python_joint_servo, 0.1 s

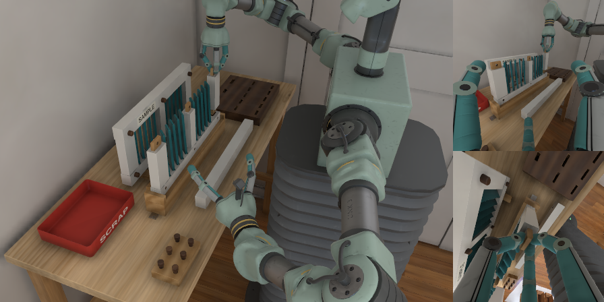R joints 97 46 -75 102 -133 137 14, 482 -246 229, 1 2 -100, -99 14 -1, 3, tips 0 -13 146, 7 5 144, -5 6 145. L joints 58 99 -101 138 -126 -41 -36, 321 235 197, 56 -83 6, -74 -46 50, 142, tips 0 82 147, 71 -41 147, -71 -41 147. Torso joints 341. Base. Camera 124 945 847, 20 -76 -61, -96 -27 2
right.servo_j([1.698, 0.796, -1.302, 1.777, -2.319, 2.399, 0.248])
right.gripper.move(0.003)
right.move_thumb(0.000, -0.013, 0.146)
right.move_index(0.007, 0.005, 0.144)
right.move_middle(-0.005, 0.006, 0.145)
left.servo_j([1.007, 1.734, -1.760, 2.412, -2.203, -0.721, -0.632])
left.gripper.move(0.142)
left.move_thumb(0.000, 0.082, 0.147)
left.move_index(0.071, -0.041, 0.147)
left.move_middle(-0.071, -0.041, 0.147)
torso.move(0.341)
base.move(0.000, 0.000, 0.000)

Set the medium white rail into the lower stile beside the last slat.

right.servo_j([1.677, 0.799, -1.293, 1.790, -2.325, 2.385, 0.268])
right.gripper.move(0.010)
right.move_thumb(0.000, 0.013, 0.130)
right.move_index(-0.001, -0.012, 0.134)
right.move_middle(0.003, -0.014, 0.134)
